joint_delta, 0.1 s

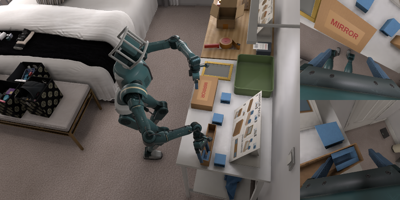R joints 54 72 -61 91 42 -85 -135, 478 -568 858, 19 -57 -80, -46 -77 44, 110. L joints 98 1 -83 70 -85 100 -110, 477 -54 1006, 0 0 -100, 0 -100 0, 110. Torso joints 338. Base. Camera 394 -1330 2491, -13 61 -78, 99 0 -17

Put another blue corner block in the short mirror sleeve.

R499502500497500504497500
